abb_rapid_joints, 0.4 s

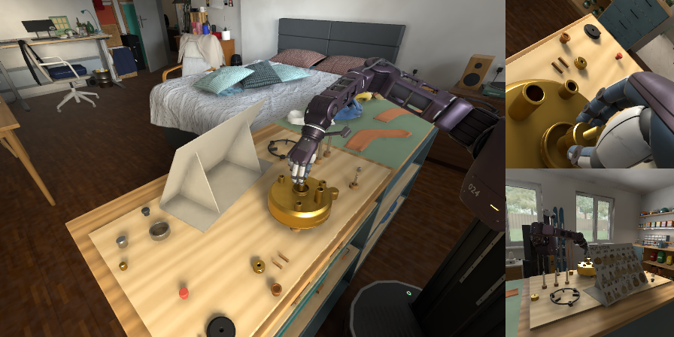R joints 116 49 -118 101 109 -43 -5, 527 -132 142, 0 0 -100, 65 76 0, 20, tips 13 24 104, 20 56 105, 6 57 105, -8 33 50, -18 34 44. Torso joints 623. Base. Camera 676 428 573, -1 -82 -58, -100 2 -1
MoveAbsJ [116.4,48.9,-118.5,100.6,108.6,-42.7,-5.2], vmax, fine, tool0;
g_MoveTo 19.6;
Set_thumb [13.2,24.1,104.3];
Set_index [20.4,55.8,105.3];
Set_middle [5.7,56.8,105.4];
Set_ring [-8.2,33.4,49.8];
Set_little [-17.9,33.5,44.4];
Set_torso [623.3];
Set_base [0.0,0.0,0.0];

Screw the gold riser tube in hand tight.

MoveAbsJ [120.0,45.1,-120.2,112.5,71.9,-55.6,66.7], vmax, fine, tool0;
g_MoveTo 4.4;
Set_thumb [14.8,44.1,96.8];
Set_index [18.4,44.7,102.0];
Set_middle [5.1,44.7,101.0];
Set_ring [-8.2,34.4,47.5];
Set_little [-17.9,34.7,43.2];
Set_torso [621.9];
Set_base [0.1,0.1,0.0];
